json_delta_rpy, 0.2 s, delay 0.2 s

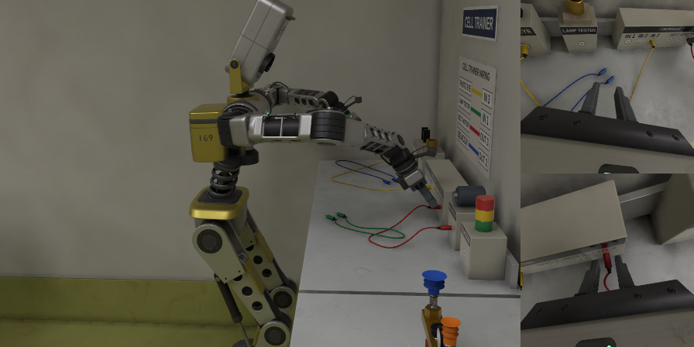R 611 -144 62, 57 0 -82, -1 -100 0, 28. L 440 284 149, 66 -26 -70, -37 -93 0, 28. Base. Camera 353 -1710 600, -15 95 -27, 99 14 -5

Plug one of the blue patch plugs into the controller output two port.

{"right": {"position": {"x": -24.9, "y": -23.3, "z": 15.4}, "rotation": {"roll": -0.1, "pitch": -0.8, "yaw": 1.8}}, "left": {"position": {"x": 10.9, "y": -3.7, "z": -19.0}, "rotation": {"roll": 0.7, "pitch": 1.7, "yaw": -7.4}}}
